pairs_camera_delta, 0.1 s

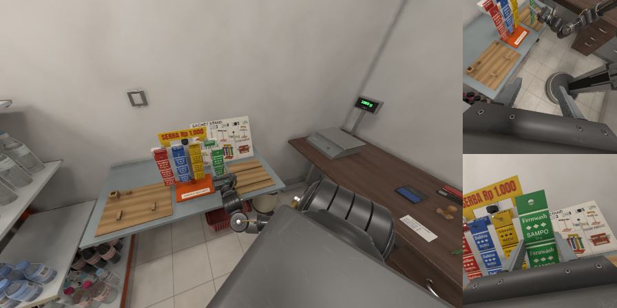R -65 62 785, -34 -73 60, 93 -18 31, 56. L -454 147 275, 49 39 78, 61 49 -63, 70. Base. Head -49 38. Camera 734, 0 -79 -61

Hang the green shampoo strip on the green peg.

R: position x=-20 y=-9 z=+5 rotation rx=+4.0 ry=+1.9 rz=+0.8 grip=-4 | L: position x=+0 y=+0 z=+0 | base forward=+0 left=+0 turn_left=+0.0 | head pan=+0.2 tilt=+0.0
